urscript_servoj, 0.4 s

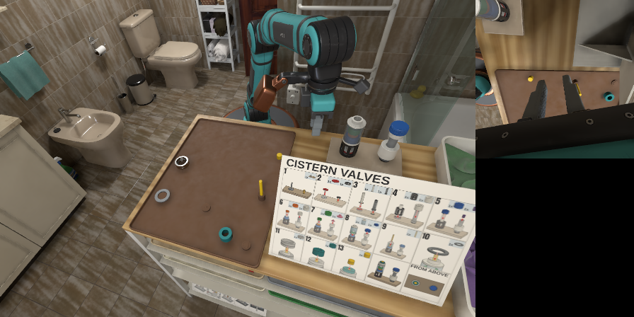R joints -3 20 55 0 106 106, 822 36 268, 0 0 -100, 97 -23 0, 25. Base. Camera 1304 -191 737, -67 2 -74, 15 98 -11
servoj([-0.0471, 0.3443, 0.9518, 0.0019, 1.8445, 1.8532])
rq_move(196)
set_base([0.000, 0.000, 0.0000])

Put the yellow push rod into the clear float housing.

servoj([0.0961, 0.3621, 0.9632, 0.0000, 1.8162, 1.5137])
